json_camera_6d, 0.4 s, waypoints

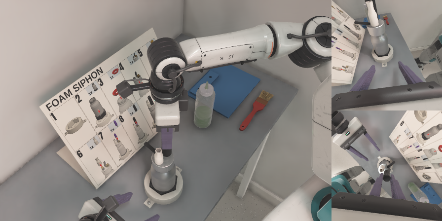R 2 68 814, 0 63 78, -4 -78 63, 26. L -66 257 880, 47 0 88, 76 50 -41, 86. Base. Camera 909, -1 -63 -78
{"right": {"position": [0.002, 0.068, 0.814], "rotation": [-0.999, 0.034, -0.023, -0.041, -0.778, 0.627], "gripper": 0.026}, "left": {"position": [-0.066, 0.257, 0.880], "rotation": [0.440, -0.867, -0.232, 0.763, 0.498, -0.413], "gripper": 0.086}, "base": [0.000, 0.000, 0.000]}

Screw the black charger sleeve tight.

{"right": {"position": [0.002, 0.069, 0.813], "rotation": [-0.666, -0.578, 0.471, 0.746, -0.521, 0.415], "gripper": 0.000}, "left": {"position": [-0.066, 0.257, 0.879], "rotation": [0.440, -0.867, -0.232, 0.763, 0.498, -0.413], "gripper": 0.086}, "base": [0.000, 0.000, 0.000]}
